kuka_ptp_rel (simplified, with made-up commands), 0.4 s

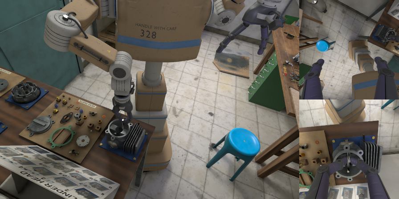R joints 97 19 -116 103 -65 0 117, 361 -174 110, 0 1 -100, 56 83 1, 3, tips 0 -11 145, 0 9 146. L joints 164 11 -140 93 -64 69 -115, 345 221 485, 0 0 -100, 0 -100 0, 126, tips 0 75 146, 0 -74 147. Torso joints 635. Base. Camera 841 -165 790, -66 14 -74, 9 99 10

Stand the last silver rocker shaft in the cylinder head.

R: PTP_REL {A1 -2.12, A2 -0.31, A3 -0.83, A4 -1.56, A5 1.16, A6 -1.58, A7 -1.22}
R: GRIP(0.0)
L: PTP_REL {A1 0.03, A2 0.03, A3 0.04, A4 0.05, A5 -0.01, A6 -0.01, A7 0.03}
